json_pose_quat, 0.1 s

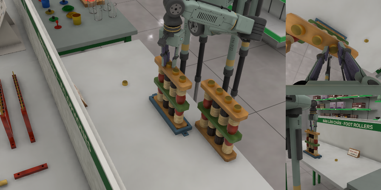R 644 61 265, -1 -1 -100, 0 -100 1, 26. Base. Camera 1620 596 1021, -63 -43 -64, -57 82 0
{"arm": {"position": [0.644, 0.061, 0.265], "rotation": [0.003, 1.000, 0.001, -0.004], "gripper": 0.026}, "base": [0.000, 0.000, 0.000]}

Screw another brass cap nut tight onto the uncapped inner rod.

{"arm": {"position": [0.645, 0.063, 0.266], "rotation": [0.003, 0.983, -0.185, -0.001], "gripper": 0.000}}
